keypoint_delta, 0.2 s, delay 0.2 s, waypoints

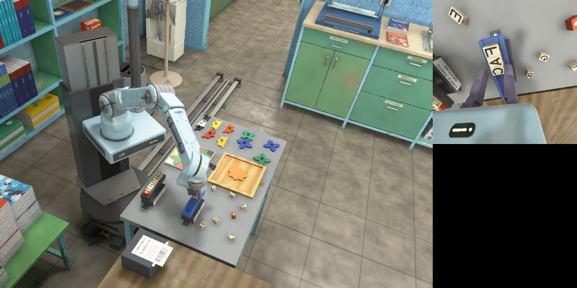R 47 1054 912, 12 98 15, 92 -5 -39, 30. Base. Camera 1140, 7 65 75, 99 -11 0

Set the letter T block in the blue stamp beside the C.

R503475519504503482511494511 B500500500
